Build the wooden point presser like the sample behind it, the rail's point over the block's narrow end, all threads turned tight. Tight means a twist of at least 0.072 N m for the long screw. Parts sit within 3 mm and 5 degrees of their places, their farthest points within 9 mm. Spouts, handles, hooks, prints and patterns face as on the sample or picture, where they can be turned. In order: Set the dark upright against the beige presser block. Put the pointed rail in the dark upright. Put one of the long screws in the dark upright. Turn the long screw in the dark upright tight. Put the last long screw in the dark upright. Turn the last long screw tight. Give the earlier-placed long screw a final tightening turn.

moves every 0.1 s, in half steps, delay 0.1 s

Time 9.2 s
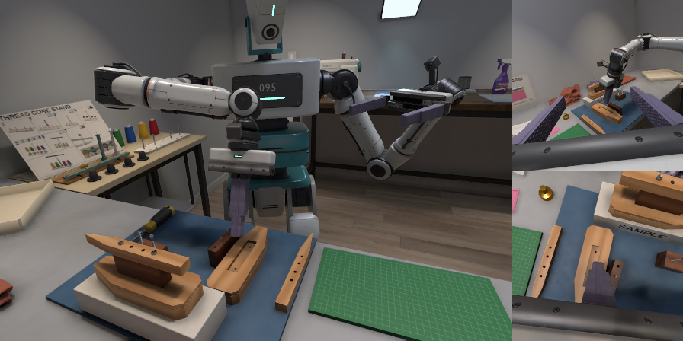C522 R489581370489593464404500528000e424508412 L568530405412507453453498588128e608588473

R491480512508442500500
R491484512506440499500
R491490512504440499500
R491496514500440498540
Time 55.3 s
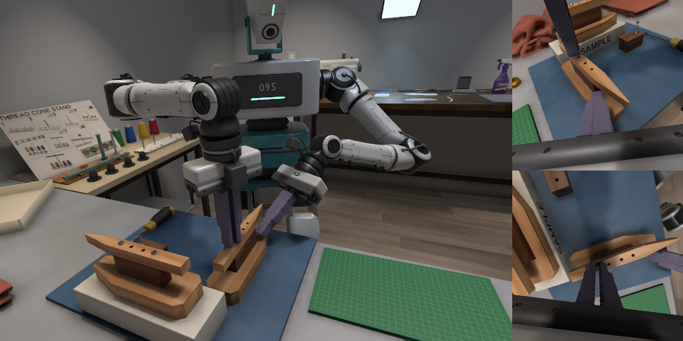C522 R488578360500600500578500563008e431515409 L501590381436559451440501580000e612570440

hold
R500502498500550500500
R500502498500600500500e502488500
R500502498502616500500
R500502498502616500500
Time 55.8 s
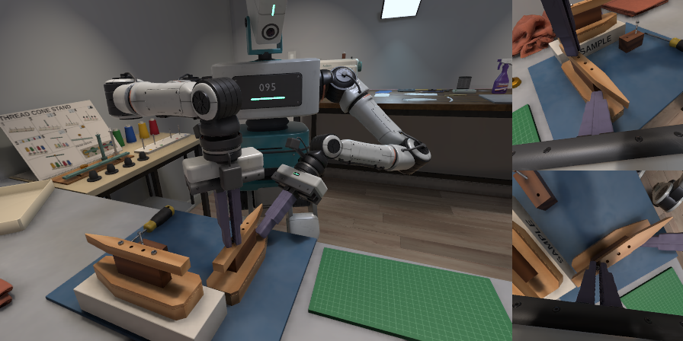C522 R488578360500600500598500520008e431513409 L501590382436559451440501580000e612570440

R498502498500618500500
R498502498500618500500
R498502498500618500500
R498502498500618500500
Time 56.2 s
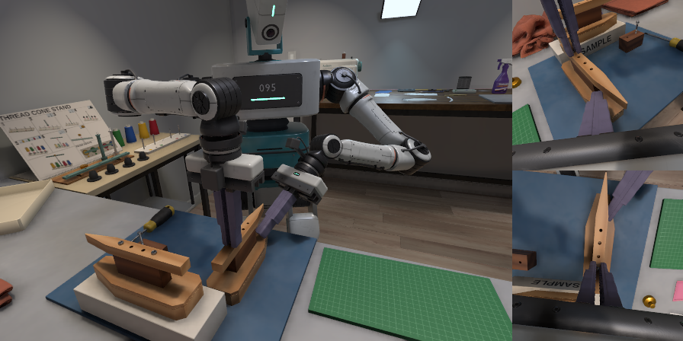C522 R488578360500600500584500446008e431513409 L501590382436559451440501580000e612570440

R498502498502620500500
R498504498500620500500
R498504498500618500500
R498504498500618500500
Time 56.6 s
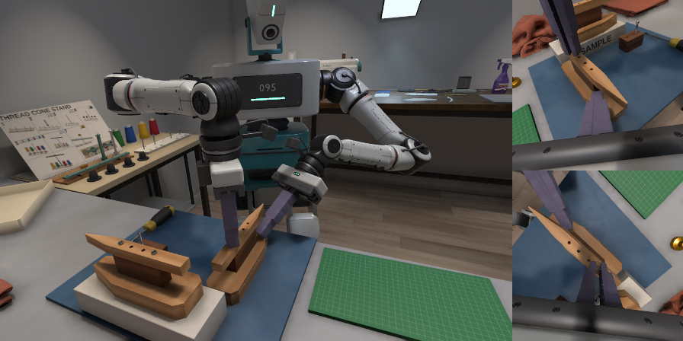C522 R488578360500600500510500400008e431512409 L501590382436559451440501580000e612570440

R498504498500618500500
R498504498500618500500e500488502
R500504498500618500500
R500504498500618500500
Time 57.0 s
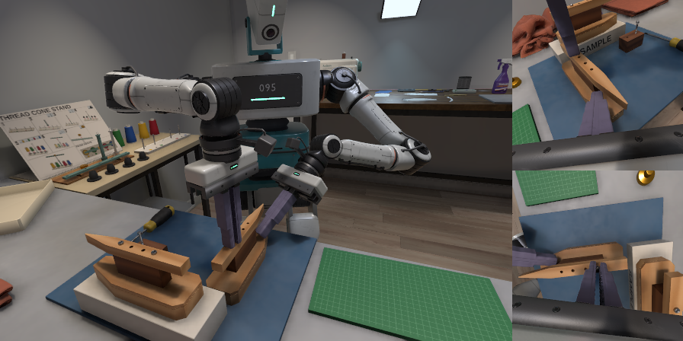C522 R488578360500600500421500438008e432510409 L501590382436559451440501580000e612570440

R500504498498618500500
R500504498498618500500
R500504498500618500500
R500504498500618500500
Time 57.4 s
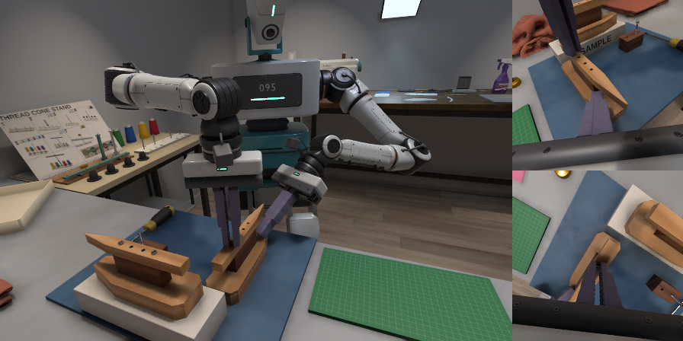C522 R488578360500600499401500511008e432509409 L501590382436559451440501580000e612570440

R500504498500618500500
R500504498500618500500
R500504498500618500500
R500504498500618500500e503482503
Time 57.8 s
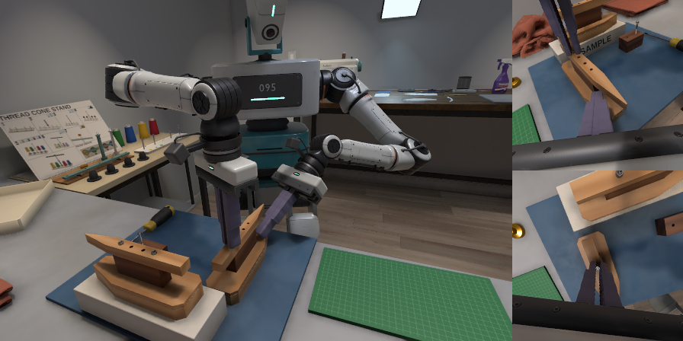C522 R488578360500600500456500590008e432507409 L501590382436559451440501580000e612570440

R500504498500618502500
R500504498500610502514
R500504498500570500500
R500504498500526500500
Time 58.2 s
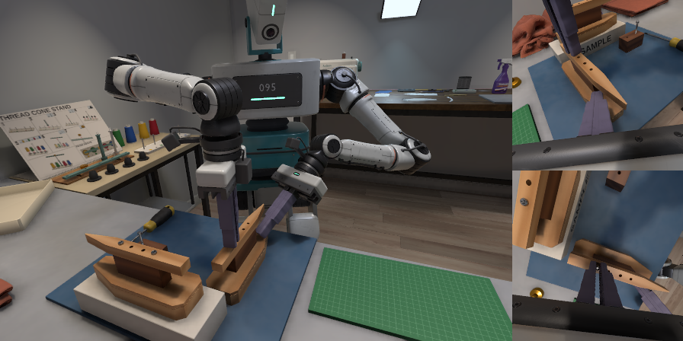C522 R488578360499600500530500595008e433504410 L501590382436559451440501580000e612570440

hold
hold
R500504498500500500500
hold
hold
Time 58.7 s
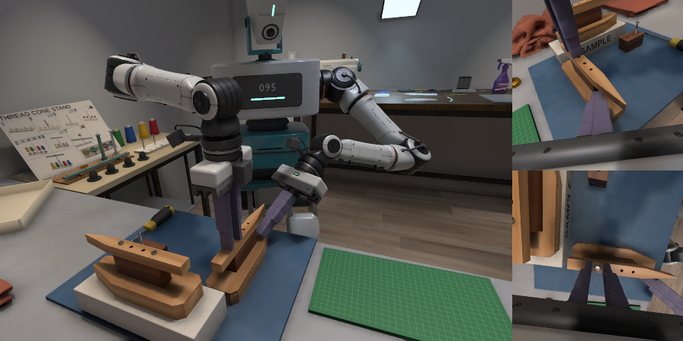C522 R488578360500600500541500591022e433504410 L501590382436559451440501580000e612570440

R498498498500498500500
R498492498500494500500
R492486500500484500500
R485484503500472500500
R474484505500454500500
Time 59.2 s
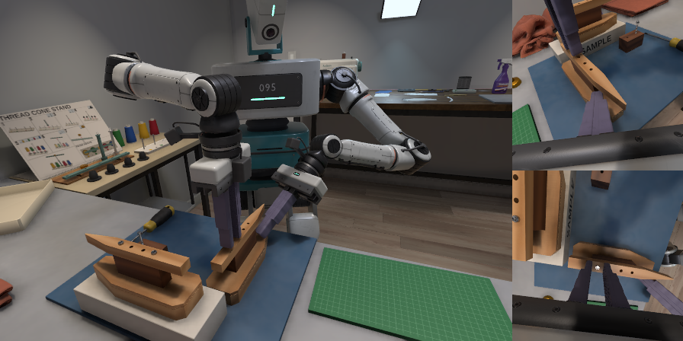C522 R487576360499600500536500593022e432503410 L501590381436559451440501580000e612570440

R465484509500438500500
R459490511500424500500
R452498514502414500500
R449502515502410500500
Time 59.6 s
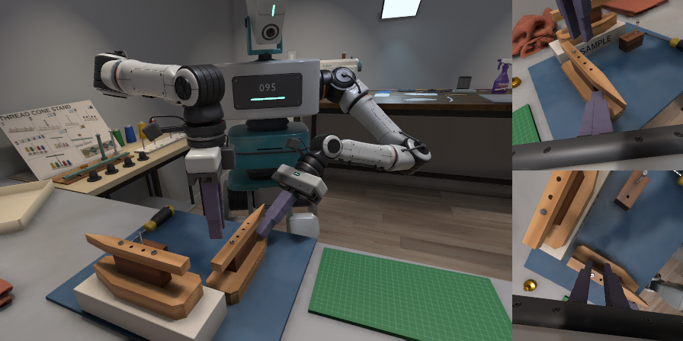C522 R480573362500600499492501600022e425502413 L501590382436559451440501580000e612570440

R450502513500408500500
R450502513500406500500
R449502515502406500500
R449502515502408500500
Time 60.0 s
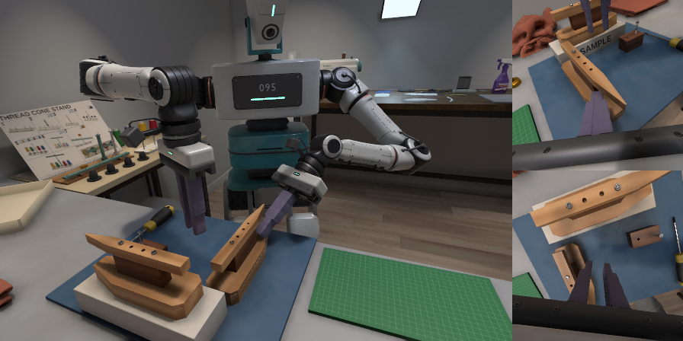C522 R469573366500600499430501571022e414505417 L501590382436559451440501580000e612570440

R450502513500408500500
R450502513500408500500
R449504515502408500500e463504527
R449502515502406500500
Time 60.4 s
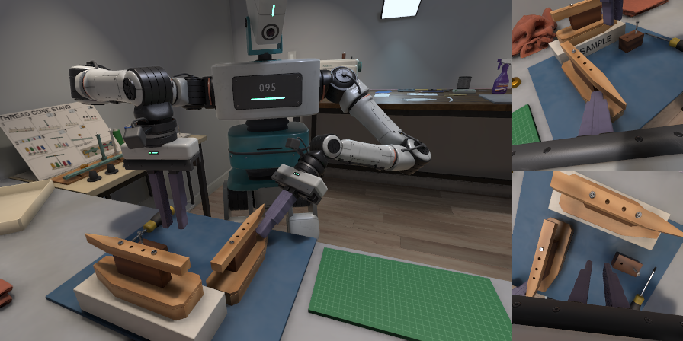C522 R456573370501600499400501501022e402507424 L501590382436559451440501580000e612570440

R449500515500406500500
R449502515500408500500
R450502513500408500500
R454506512502414502500
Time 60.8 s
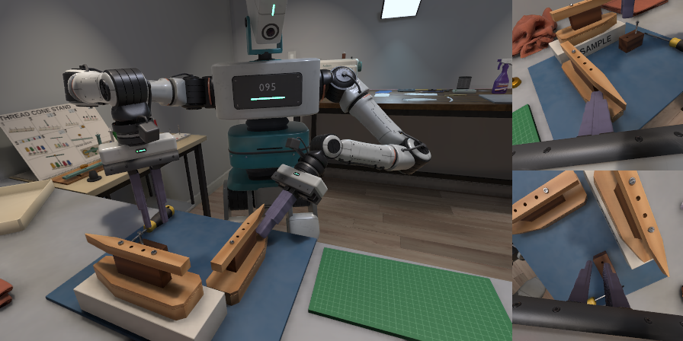C522 R447573373501600499418500443022e396509429 L501590382436559451440501580000e612570440

R459510511502424502500
R467510509500438500500e481504522
R476512507500454500500e486500517
R487512503500472500500
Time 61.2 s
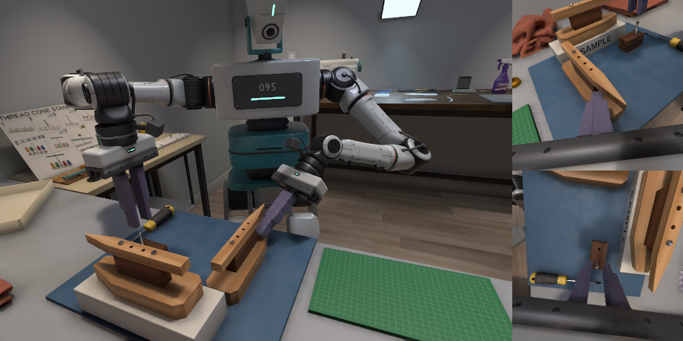C522 R437575376501600499466499406022e390511436 L501590382436559451440501580000e612570440

R494510501502488500500
R498508500502496500500
R498506498
hold
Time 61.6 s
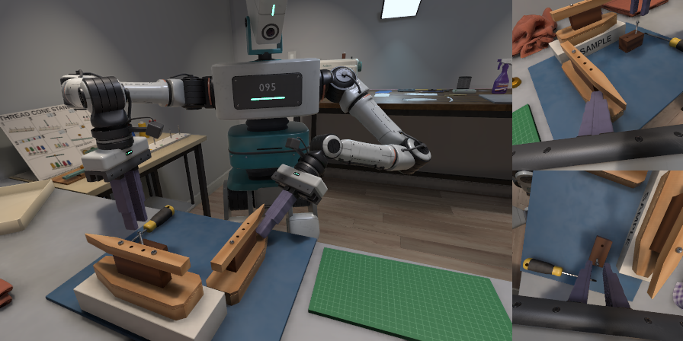C522 R436576377500600500476500403022e390512436 L501590381436559451440501580000e612570440

R500504498
hold
R500502498
hold
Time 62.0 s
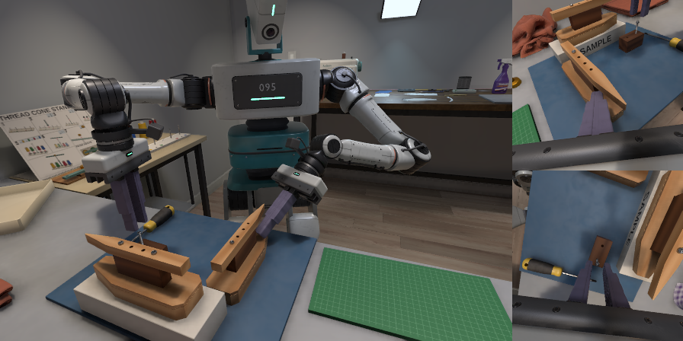C522 R436577377500600500475500403022e390512436 L501590381436559451440501580000e612570440

R500504498
R500508498
R500516500
R500520500
R500520500
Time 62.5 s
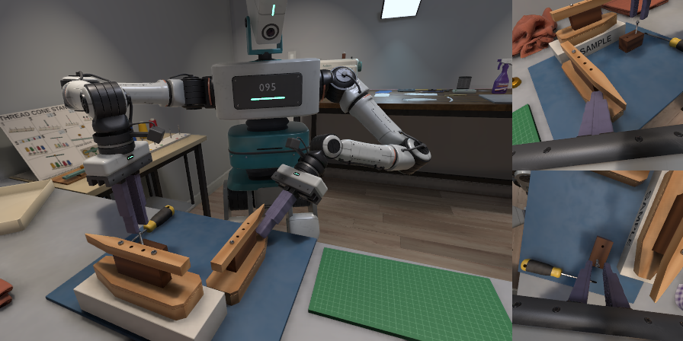C522 R436579377500600500475500403022e389512436 L501590381436559451440501580000e612570440

R500518498
R498514498
R498508498
R500504498
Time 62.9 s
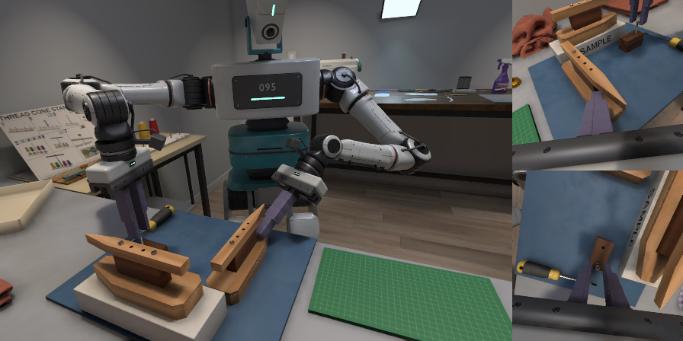C522 R436582377500600500475500403022e389514436 L501590381436559451440501580000e612570440

hold
R500502498500500500478
hold
hold
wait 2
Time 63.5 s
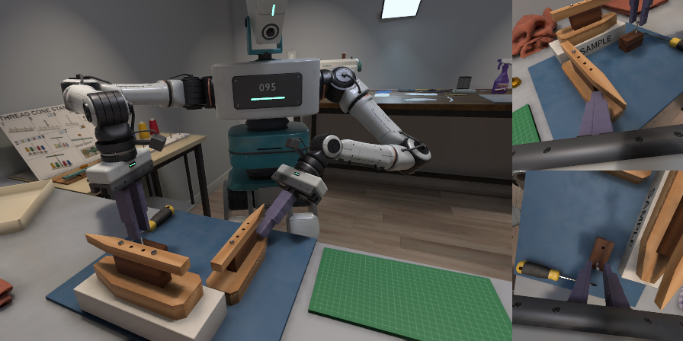C522 R436582377500600500475500403008e389514436 L501590382436559451440501580000e612570440

hold
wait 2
R500496498
R500486498
R500474498
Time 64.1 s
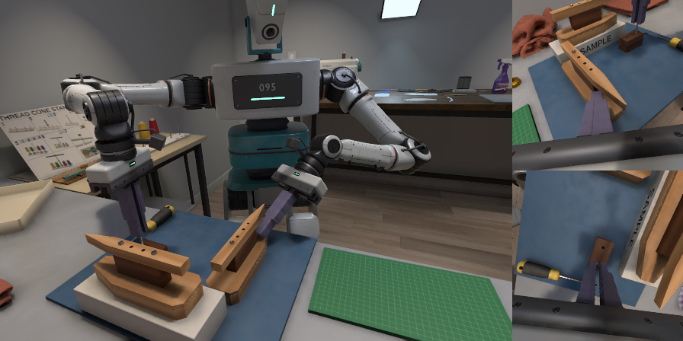C522 R436581377500600500475500403008e389513436 L501590381436559451440501580000e612570440

R500462498
R500450498502498500500
R504444499502494500500
R515448497500484500500
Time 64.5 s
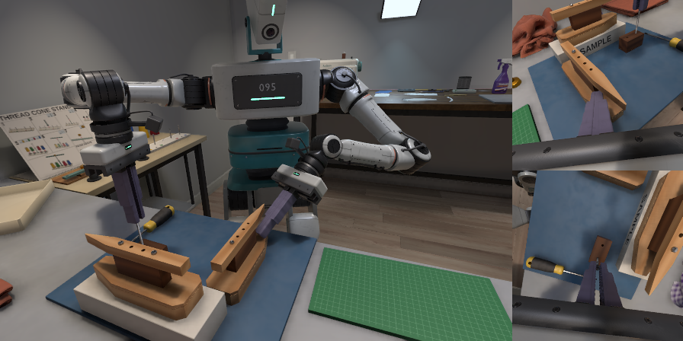C522 R436572377500600500477500403008e390511436 L501590381436559451440501580000e612570440

R527456498500472500500
R541468499500458500500
R552478497500446500500
R562488497502438500500e531484472
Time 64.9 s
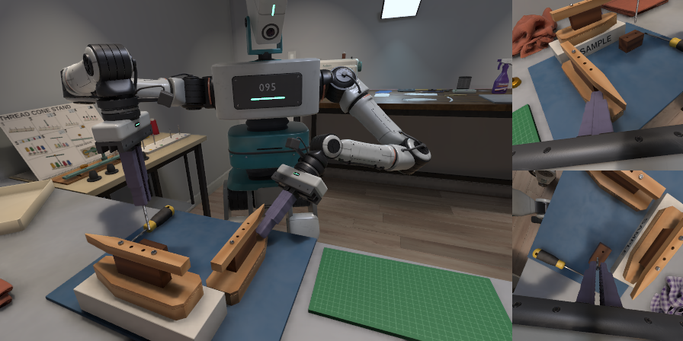C522 R443563377500600500502500400008e393507433 L501590381436559451440501580000e612570440

R568494497502432500500
R571496495500428500500
R570498497500428498500
R568496497500428498500
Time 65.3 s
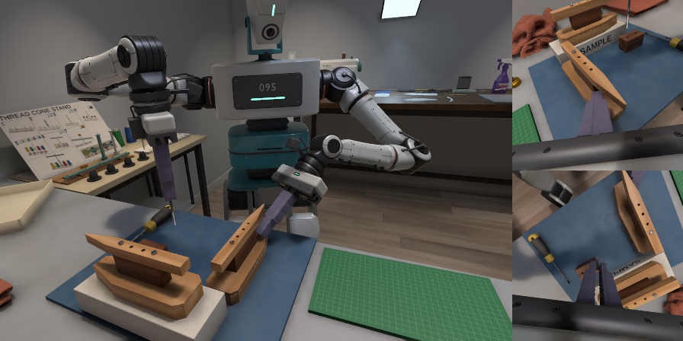C522 R460561377500600500558500418008e403505424 L501590381436559451440501580000e612570440

R568496497500428500500
R570496497498428500500
R570496497500428500500
R570496497500428498500e551492474
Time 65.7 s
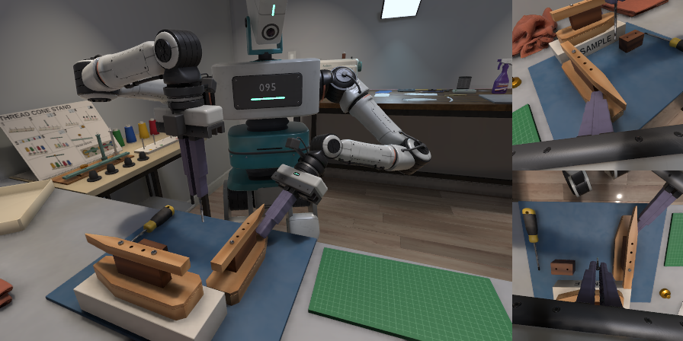C522 R473559377500600500589500455008e411505419 L501590381436559451440501580000e612570440

R568496497500428498500
R564498498500432500500
R560502497500438500500
R550504497500450500500
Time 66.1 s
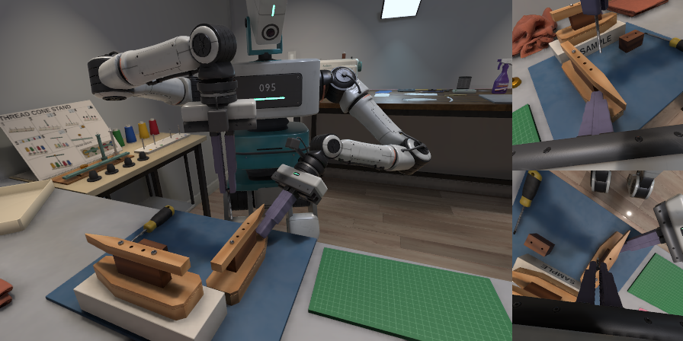C522 R488559377500600500600500506008e422504413 L501590382436559451440501580000e612570440

R538504496498462500500
R521506497498476498500
R511506498500488498500
R502506498
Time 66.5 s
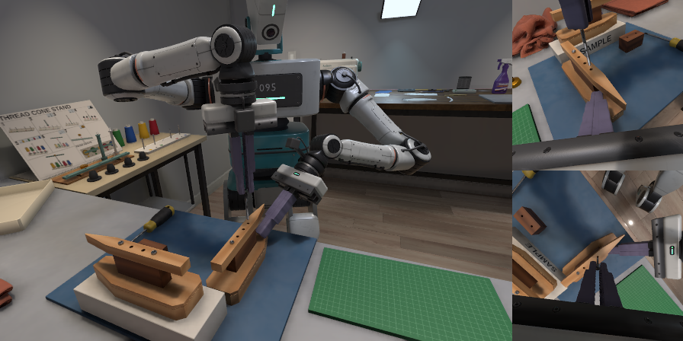C522 R495559376500600500595500531008e429504411 L501590382436559451440501580000e612570440

R500506498500498500500
hold
R500504498
hold
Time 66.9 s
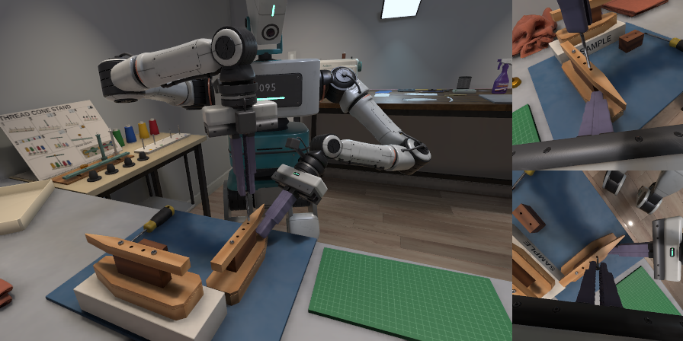C522 R495560376500600500595500532008e429505411 L501590382436559451440501580000e612570440

hold
R498502498
R498506498502500502500
R497510497
R498512498
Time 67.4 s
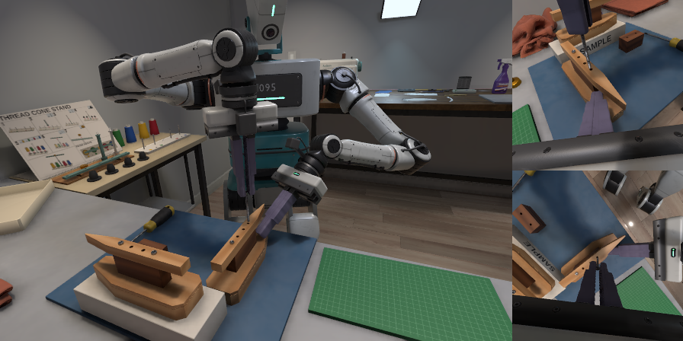C522 R495561376499600500595500532008e430505410 L501590382436559451440501580000e612570440

R498510498
R500512498
R500512498
R500512498
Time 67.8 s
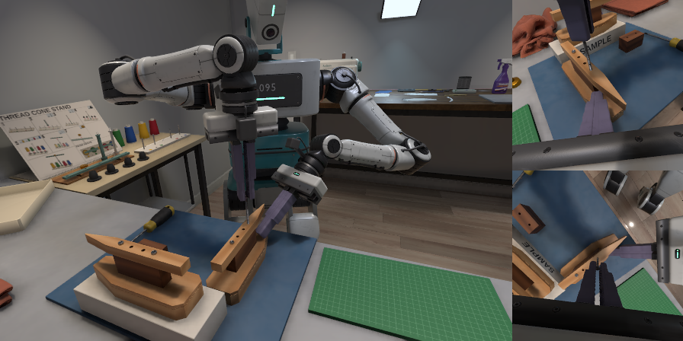C522 R495563376499600500595501532008e430506410 L501590381436559451440501580000e612570440

R500512498
R500514498
R498514498
R498512498
